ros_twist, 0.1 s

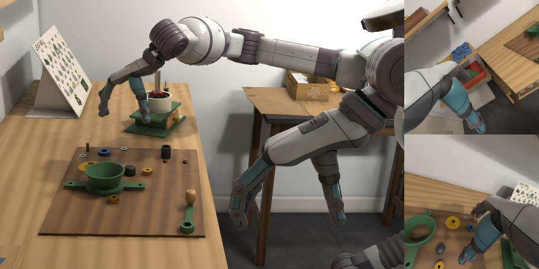R 861 -147 167, 3 10 -99, 92 -39 -1, 115, tips 21 -9 153, 33 125 155, 9 126 154. L 546 602 290, 0 0 -100, -100 0 0, 119, tips 21 13 152, 30 -130 154, 6 -130 154. Base. Camera 714 1248 665, -5 -93 -37, -100 4 5

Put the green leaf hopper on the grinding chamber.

right_twist: {linear: {x: 0.043, y: 0.212, z: -0.051}, angular: {x: -0.08, y: 0.04, z: -0.17}}
right_gripper: {position: 0.115}
right_thumb: {thumb_x: 0.000, thumb_y: 0.000, thumb_z: 0.000}
right_index: {index_x: 0.000, index_y: 0.000, index_z: 0.000}
right_middle: {middle_x: 0.000, middle_y: 0.000, middle_z: 0.000}
left_twist: {linear: {x: 0.000, y: 0.000, z: 0.000}, angular: {x: 0.00, y: 0.00, z: 0.00}}
left_gripper: {position: 0.119}
left_thumb: {thumb_x: 0.000, thumb_y: 0.000, thumb_z: 0.000}
left_index: {index_x: 0.000, index_y: 0.000, index_z: 0.000}
left_middle: {middle_x: 0.000, middle_y: 0.000, middle_z: 0.000}
cmd_vel: {linear: {x: 0.000, y: 0.000}, angular: {z: 0.00}}
